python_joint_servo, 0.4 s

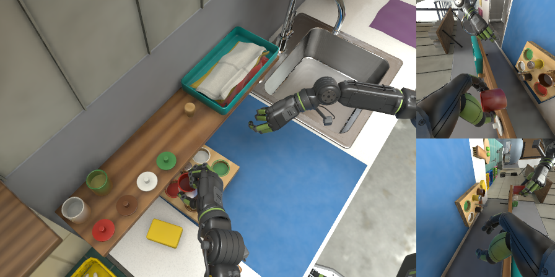R joints 84 57 -82 86 113 -39 -93, 632 -243 175, 75 3 -66, -4 100 0, 43, tips 15 18 125, 24 75 125, 6 76 125, -10 40 66, -21 39 60. L joints 101 41 -88 96 67 -39 -28, 635 91 288, 81 9 -59, -16 98 -7, 45, tips 15 -16 124, 24 -77 125, 7 -76 125, -10 -42 56, -22 -42 51. Torso joints 475. Base. Camera 427 283 1038, 29 -38 -88, -79 -61 0
right.servo_j([1.472, 0.993, -1.437, 1.494, 1.968, -0.675, -1.629])
right.gripper.move(0.043)
right.move_thumb(0.015, 0.018, 0.125)
right.move_index(0.024, 0.075, 0.125)
right.move_middle(0.006, 0.076, 0.125)
right.move_ring(-0.010, 0.040, 0.066)
right.move_little(-0.021, 0.039, 0.060)
left.servo_j([1.756, 0.710, -1.544, 1.682, 1.175, -0.672, -0.492])
left.gripper.move(0.045)
left.move_thumb(0.015, -0.016, 0.124)
left.move_index(0.024, -0.077, 0.125)
left.move_middle(0.007, -0.076, 0.125)
left.move_ring(-0.010, -0.042, 0.056)
left.move_little(-0.022, -0.042, 0.051)
torso.move(0.475)
base.move(0.000, 0.000, 0.000)

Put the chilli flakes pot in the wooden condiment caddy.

right.servo_j([1.474, 0.994, -1.436, 1.494, 1.968, -0.677, -1.628])
right.move_ring(-0.010, 0.040, 0.065)
left.servo_j([1.655, 0.736, -1.573, 1.694, 1.191, -0.545, -0.597])
left.gripper.move(0.031)
left.move_thumb(0.016, -0.034, 0.121)
left.move_index(0.023, -0.067, 0.124)
left.move_middle(0.006, -0.067, 0.123)
left.move_ring(-0.011, -0.041, 0.057)
